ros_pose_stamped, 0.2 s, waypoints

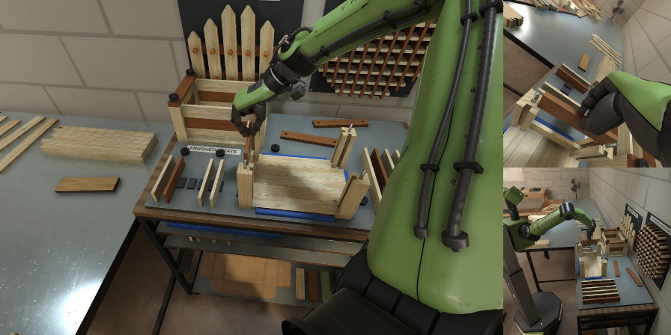R 526 -327 1058, 4 -2 -100, 66 75 1, 5, tips 15 36 125, 24 56 126, 6 56 125, -10 43 56. Base. Head -35 47. Camera 115 -46 1448, 56 -39 -73, -58 -82 0
pose: {position: {x: 0.5256, y: -0.3266, z: 1.0578}, orientation: {x: 0.356, y: 0.934, z: -0.002, w: 0.020}}
gripper: {position: 0.0050}
thumb: {thumb_x: 0.0154, thumb_y: 0.0360, thumb_z: 0.1247}
index: {index_x: 0.0243, index_y: 0.0558, index_z: 0.1256}
middle: {middle_x: 0.0057, middle_y: 0.0562, middle_z: 0.1248}
ring: {ring_x: -0.0099, ring_y: 0.0433, ring_z: 0.0555}
base: {forward: 0.0000, left: 0.0000, turn_left: 0.000}
head: {pan: -0.614, tilt: 0.819}

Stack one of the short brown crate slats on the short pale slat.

pose: {position: {x: 0.5243, y: -0.3271, z: 1.0547}, orientation: {x: 0.356, y: 0.934, z: -0.002, w: 0.020}}
gripper: {position: 0.0000}
thumb: {thumb_x: 0.0169, thumb_y: 0.0477, thumb_z: 0.1212}
index: {index_x: 0.0227, index_y: 0.0501, index_z: 0.1230}
middle: {middle_x: 0.0061, middle_y: 0.0508, middle_z: 0.1223}
ring: {ring_x: -0.0098, ring_y: 0.0433, ring_z: 0.0554}
